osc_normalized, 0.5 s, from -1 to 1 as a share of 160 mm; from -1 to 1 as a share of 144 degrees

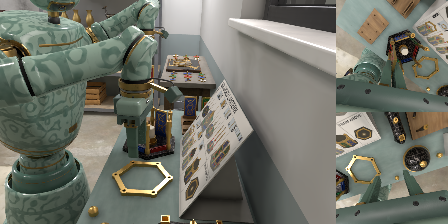R 539 -333 222, 1 0 -100, 3 -100 0, 52. L 424 116 276, 1 1 -100, 60 -80 0, 4. Base. Camera 709 -824 516, -19 91 -38, 98 22 3

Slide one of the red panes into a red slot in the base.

[0.000, 0.000, 0.000, 0.000, 0.000, 0.000, 0.05, -0.060, -0.053, -0.614, 0.000, 0.000, 0.016, 1.00, 0.000, 0.000, 0.000]
